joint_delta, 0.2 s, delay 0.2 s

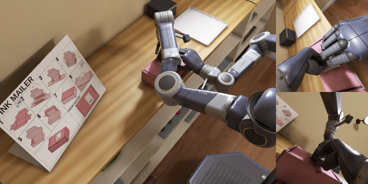R joints 34 45 -112 104 -53 -83 95, 517 -39 896, 83 -2 -55, 55 0 83, 18, tips 16 29 124, 21 62 126, 3 62 126, -12 58 121, -27 63 110. L joints -1 79 -70 48 75 -83 -39, 568 -36 877, 1 37 -93, -12 92 36, 0, tips 13 -40 124, 21 -48 123, 4 -48 124, -12 -51 122, -28 -53 109. Torso joints 513. Base. Camera 87 763 1816, 38 -49 -79, -78 -63 1

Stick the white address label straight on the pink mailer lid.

R503495493517495487489508t499494500i500502500m501501500r500505501l500502500 L503491495498496501497500t500497499i502493503m500498501r500500500l500500500 B500500500
